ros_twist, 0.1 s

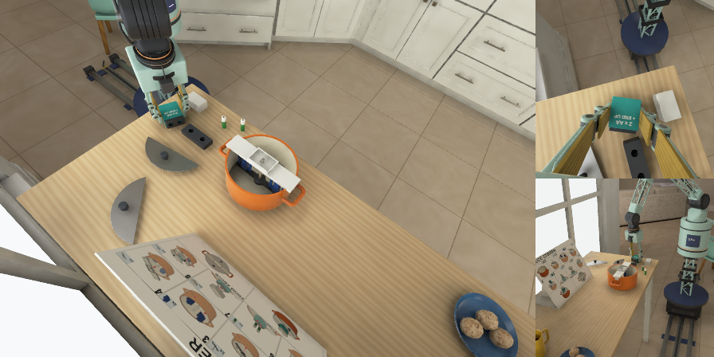R 633 -405 894, -16 7 -98, 39 92 0, 61. Base. Camera 1190 -725 1539, -23 45 -86, 78 61 12

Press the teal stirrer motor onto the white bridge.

twist: {linear: {x: 0.000, y: 0.000, z: 0.000}, angular: {x: 0.00, y: 0.00, z: 0.00}}
gripper: {position: 0.052}
cmd_vel: {linear: {x: 0.000, y: 0.000}, angular: {z: 0.00}}
